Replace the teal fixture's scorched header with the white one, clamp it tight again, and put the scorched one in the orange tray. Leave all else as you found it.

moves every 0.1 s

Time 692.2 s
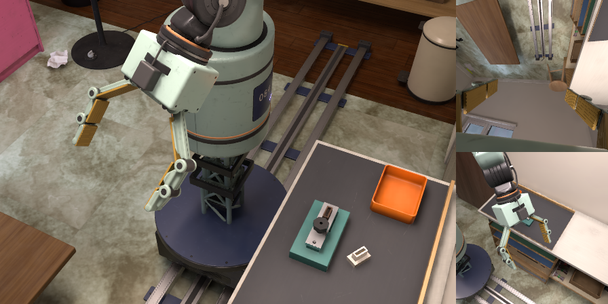C546 R455668400450576459573511432176e500495480

hold
B500504500
B500515500
B500530501
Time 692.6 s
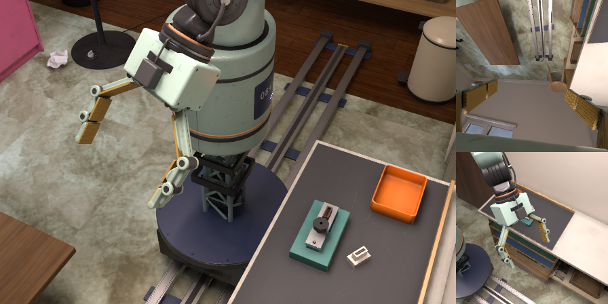C546 R456669403450576459573512432176e501495482

B500543501
B500551501
B500554501
B500552501
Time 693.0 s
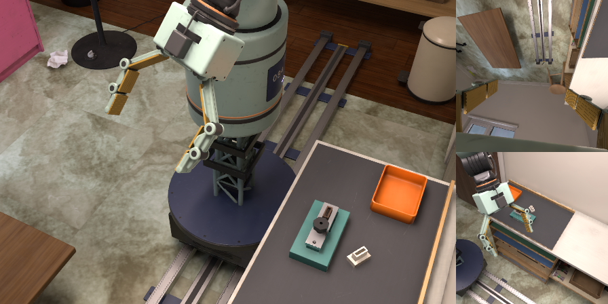C546 R466668420450576459573511432176e510495500

B500544501
B500533501
B500519501
hold
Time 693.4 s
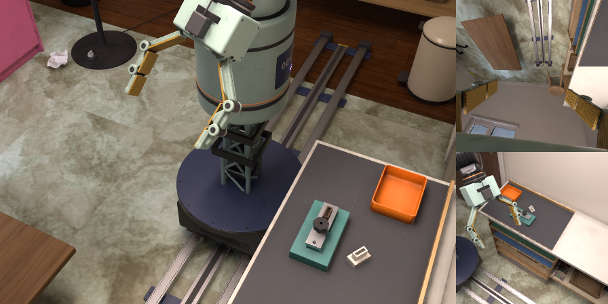C546 R473668434450576458573511433176e517495514

hold
hold
hold
hold
hold
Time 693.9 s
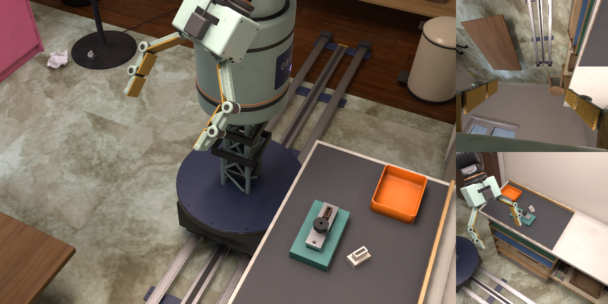C546 R473668433450576459573511433176e517495513

R504501499497506497460
R509502498493513493460
R516503496489522488460
R522504495485529484460
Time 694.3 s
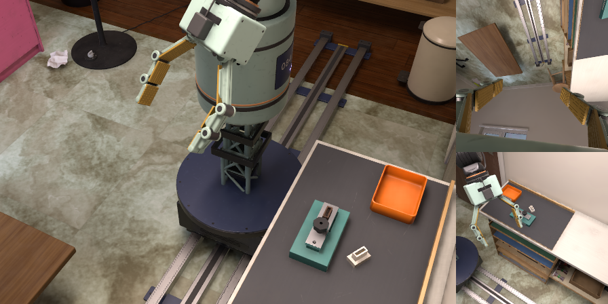C546 R476669433450577460559497420149e519495512

R527506494483535481460
R528507494482538480460
R527507493481539480460
R527507493482540480460
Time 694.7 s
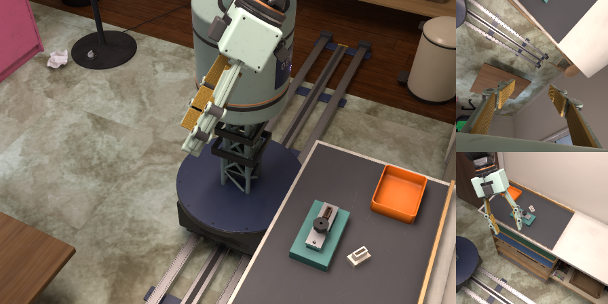C546 R487671431451580466510466406098e525497509

R527507493482540480460
R527508494483541480471
R527508494484541481500
R527508493484542481500
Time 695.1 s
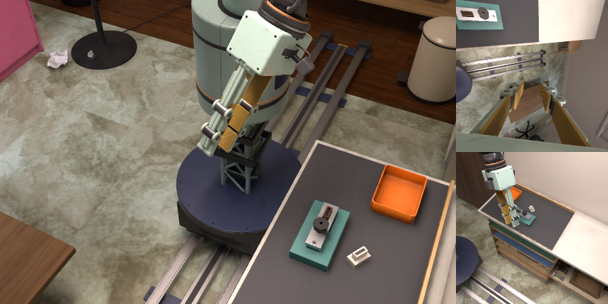C546 R499675428455585473445450433048e530499506

R527509494484542481500
R526509494485542482500
R526509494487543482500
R527510493487544482500
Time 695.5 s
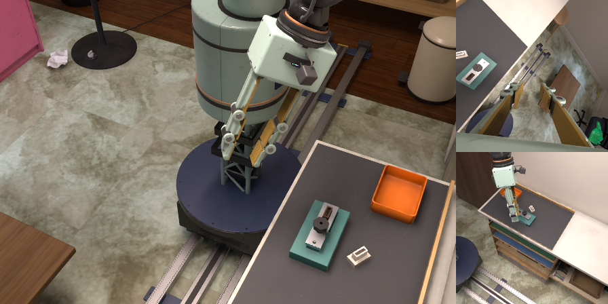C546 R510678425462590479408460494048e533501502

R526510494488544483500
R526511494489544483500
R525511494490545484500
R525512494491545484500
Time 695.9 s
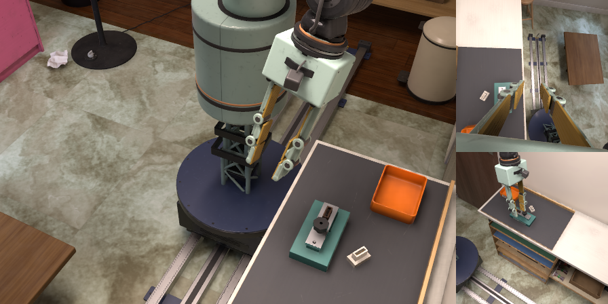C546 R523683423472595485427489567048e535503497

R526513494492545484500
R526514494493546485500
R526515494495546486500
R526516494496546486500
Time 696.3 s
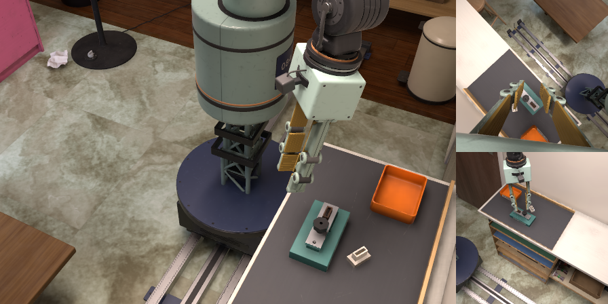C546 R535689420483598490487508599048e537507491

R525519495497547486500
R525522494498546487500
R524526494500544488500
R521529495502539490500
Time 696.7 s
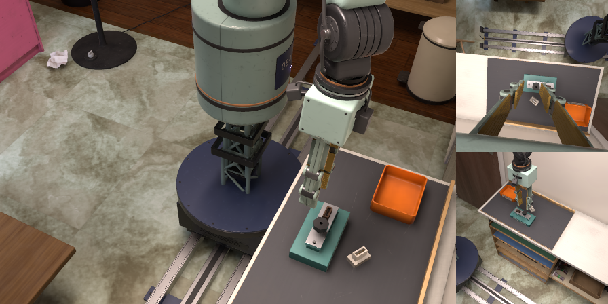C546 R546698418494600495555507583048e539513482

R514526497503526493500
R507520499502513496500
R502513500501505498500
R501508500
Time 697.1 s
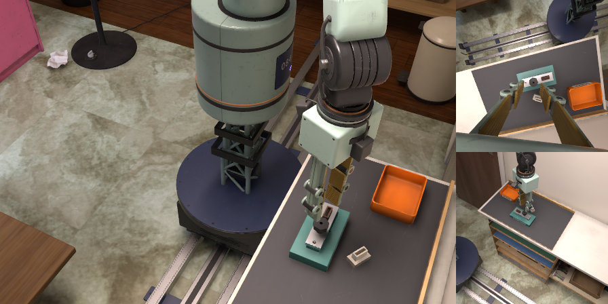C546 R550707417499600500575501566048e540520474

R500504500500500499500
hold
hold
hold
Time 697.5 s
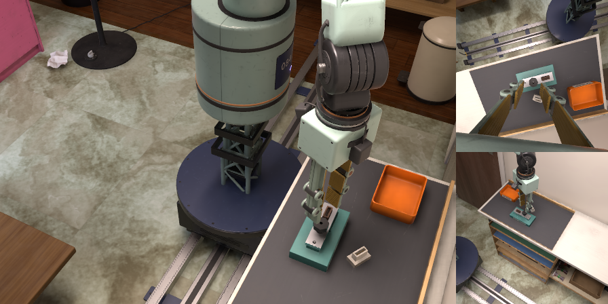C546 R550708417500600500576500565048e540521473

R500508500
R501517501
R502526502500499500500
R503529503
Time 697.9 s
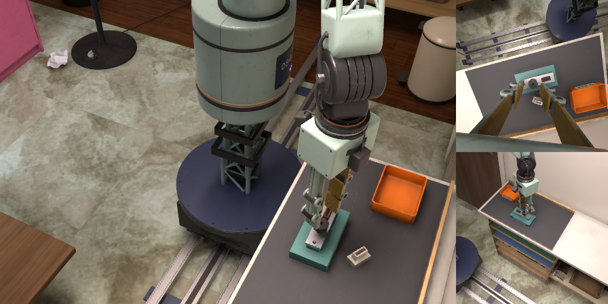C546 R551715417500600500575500566048e541525469

R502525503
R501517501
R500509501
R500506500
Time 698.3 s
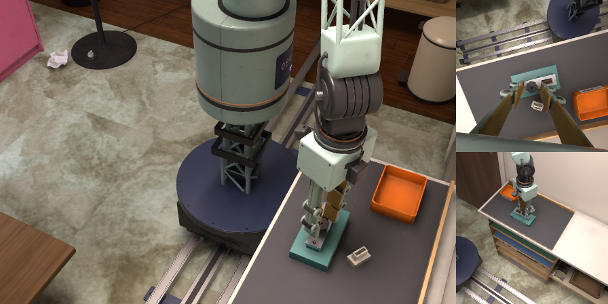C546 R551723418500600500575500566048e542530463

R500503500
hold
R500500500500500500460
R500500500500500500460
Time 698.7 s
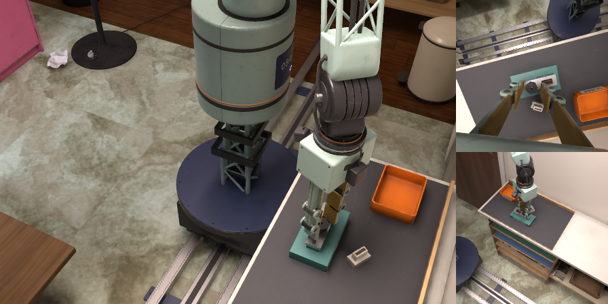C546 R551724418500600500575500566046e542530463

R500500500500500500460
R500500500500500500460
hold
hold
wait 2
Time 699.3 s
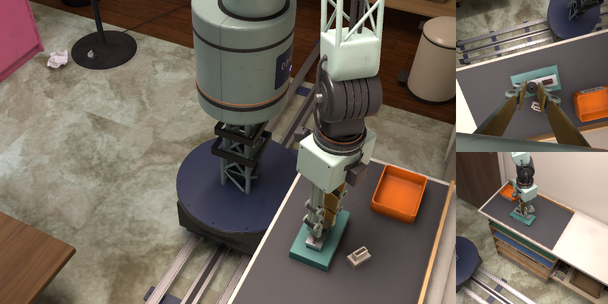C546 R551724418500600500575500566030e542530463

R500500500500483500500
R500500500500466500500
R500500500500460500500
R500500500500460500500
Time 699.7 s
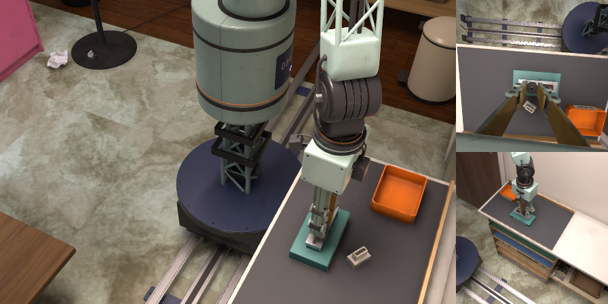C546 R551724418500600500550500586030e542530463

R500500500500460500500
R500500500500460500500
R500500500500460500500
R500500500500459500500
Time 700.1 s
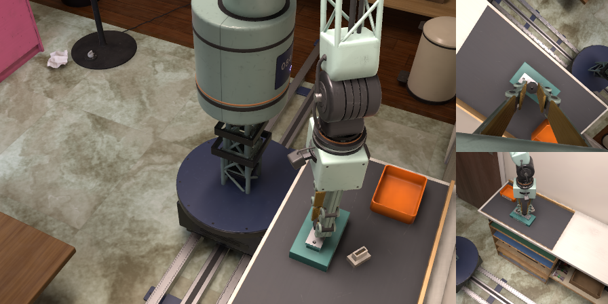C546 R551724418500600500484500599030e542530463

R500500500500459500500
R500499500500460500500
R500499501500460500500
R500500501500460500500
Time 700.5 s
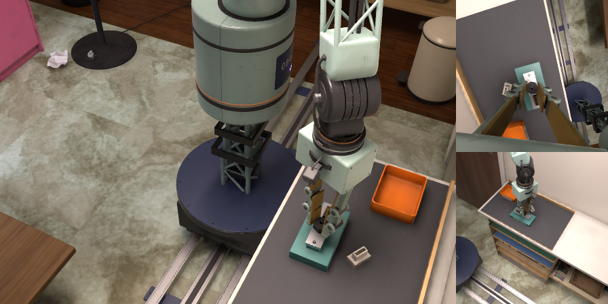C546 R551724418500600500436500577030e542530463

R500500500500460500500
R500500500500460500500
R500500501500460500500
R500500501500460500500
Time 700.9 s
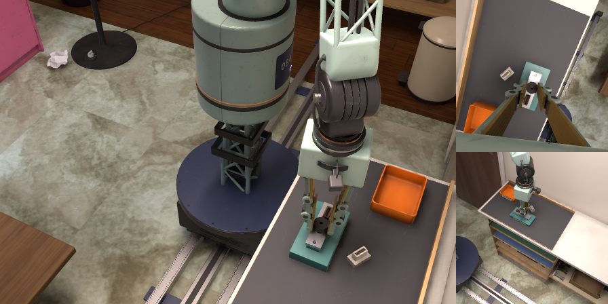C546 R551724418500600500403500526030e542530463

R500500501500460500500
R500500501500460500500
R500499501500459500500
R500499501500459500500
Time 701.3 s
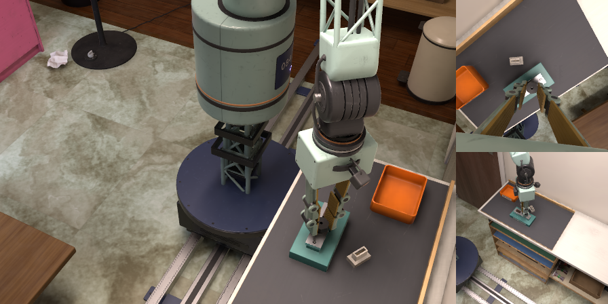C546 R551724418500600500409500459030e542530463

R500499501499460500500
R500499501499460500500
R500499500500460500500
R500499500500460501500
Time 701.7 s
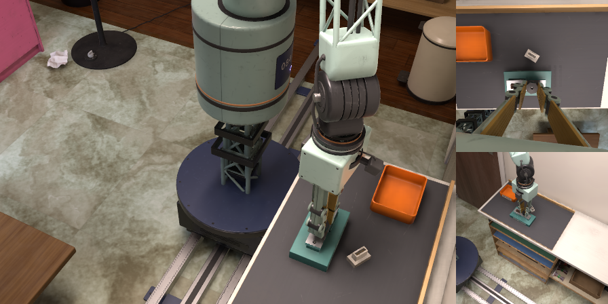C546 R551724418501600500449500414030e542530463

R500499500500460501500
R500499501500460500500
R500498501500459500500
R500498501500459500500
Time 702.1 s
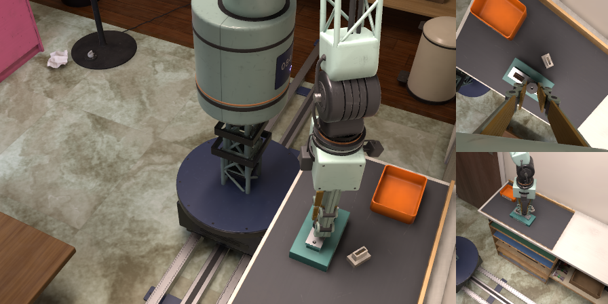C546 R551724418500600500499500400030e542530463

R500498500499460500500
R500498500499460500500
R500498500499460500500
R500498500499460500500
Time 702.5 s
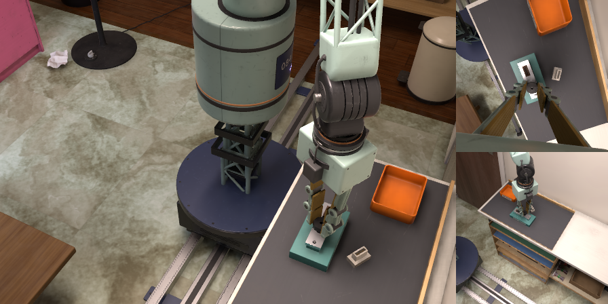C546 R551724418500600500563500422030e542530463

R500498500499460500500
R500497500499460500500
R500497500499460500500
R500497500499460500500
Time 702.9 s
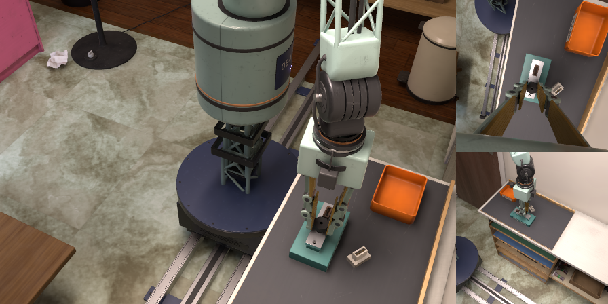C546 R551724418500600500596500472030e542530463

R500497500499470500500
R500497500499487500500
hold
hold
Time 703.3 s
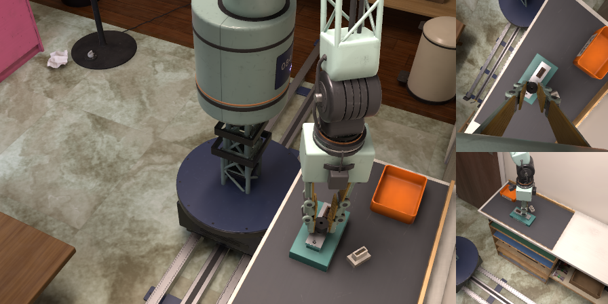C546 R551724418500600500600500499030e542530463

R500497500499500500510
hold
hold
R500500501500500500500
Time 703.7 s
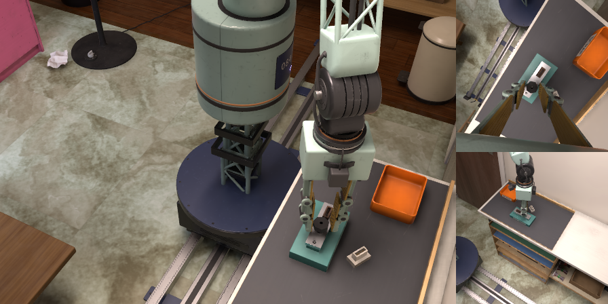C546 R551723418500600500600500499041e542529464

R500501501500504500500
R500501500500518500500
R500500500500533500500
R500500500500539500500
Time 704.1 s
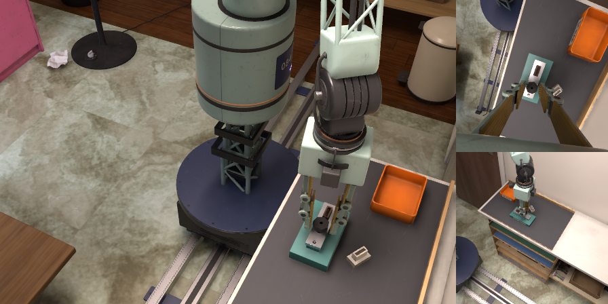C546 R551723418500600500594500466040e542530463

R500500500500540500500
R500501500500540500500
R500501500500540500500
R500500500500540499500
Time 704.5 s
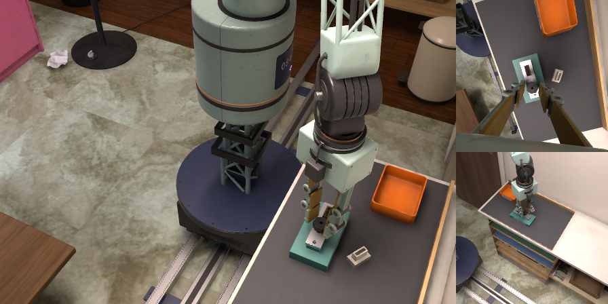C546 R551723418500600500564500423040e542530463

R500500500500539499500
R500500500500539500500
R501500500500540500500
R500500500500540500500
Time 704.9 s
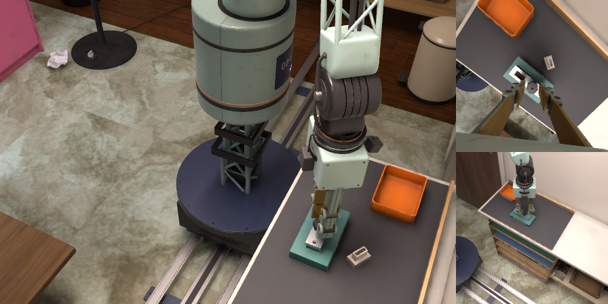C546 R551723418500600500509500400040e542530463

R500500500500539500500
R500500500500539500500
R500500500500540500500
R500500500500540500500
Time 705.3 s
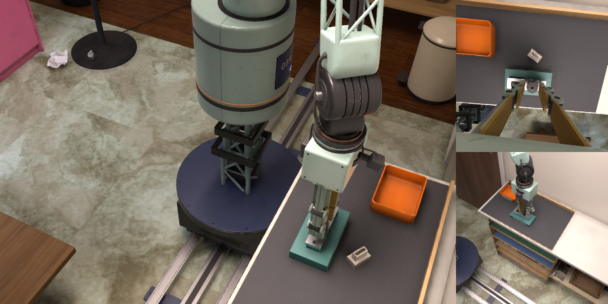C546 R551723418500600500451500413040e542530463

R500500500500540500500
R500500500500539499500
R500500500500539499500
R500500500500540500500
